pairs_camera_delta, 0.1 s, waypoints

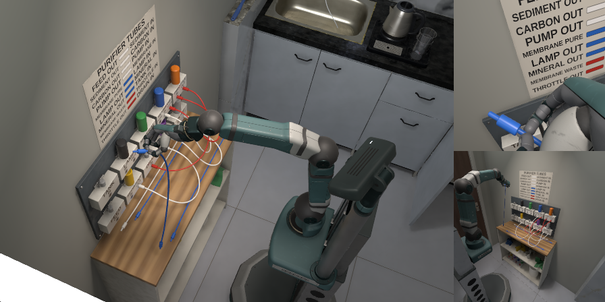R -248 7 1373, -62 77 16, -57 -58 58, 0, tips 18 37 106, 19 53 108, 7 45 63. Base. Camera 2517, 6 -59 -80

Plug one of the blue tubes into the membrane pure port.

position x=+45 y=-19 z=+23 rotation rx=-6.1 ry=+12.6 rz=-1.3 thumb thumb_x=+2 thumb_y=+18 thumb_z=-11 index index_x=+4 index_y=-17 index_z=-12 middle middle_x=+0 middle_y=+0 middle_z=+1 | base forward=+0 left=+0 turn_left=+0.0
